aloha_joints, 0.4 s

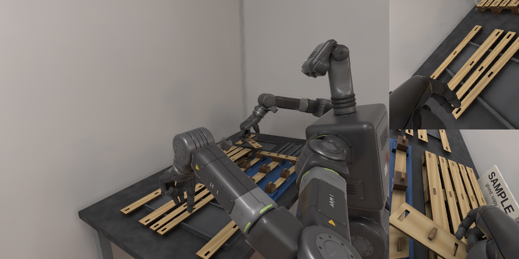R joints 95 59 -72 109 95 -66 -6, 499 -188 79, -1 0 -100, 57 82 0, 19, tips 17 23 107, 17 69 108, 6 45 62, -10 43 56, -22 41 51. L joints 122 110 -83 122 101 -80 -3, 336 452 129, 0 0 -100, -96 29 0, 41, tips 15 -19 125, 24 -75 126, 6 -75 126, -10 -40 66, -21 -39 60. Torso joints 170. Base. Camera -112 874 502, 65 -71 -27, -75 -66 -8
[2.128, 1.926, -1.456, 2.126, 1.755, -1.388, -0.061, 0.43, 0.015, -0.019, 0.125, 0.024, -0.075, 0.126, 0.006, -0.075, 0.126, -0.010, -0.040, 0.066, -0.021, -0.039, 0.060, 1.651, 1.031, -1.260, 1.903, 1.659, -1.159, -0.098, 0.20, 0.017, 0.023, 0.107, 0.017, 0.069, 0.108, 0.006, 0.045, 0.062, -0.010, 0.043, 0.056, -0.022, 0.041, 0.051, 0.170, 0.000, 0.000, 0.000]

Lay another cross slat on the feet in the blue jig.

[2.126, 1.927, -1.459, 2.126, 1.753, -1.385, -0.062, 0.43, 0.015, -0.019, 0.125, 0.024, -0.075, 0.126, 0.006, -0.075, 0.126, -0.010, -0.040, 0.066, -0.021, -0.039, 0.060, 1.680, 0.940, -1.259, 2.081, 1.748, -1.176, -0.117, 0.04, 0.017, 0.028, 0.105, 0.018, 0.062, 0.106, 0.006, 0.045, 0.063, -0.010, 0.044, 0.055, -0.022, 0.041, 0.051, 0.171, 0.000, 0.000, 0.000]
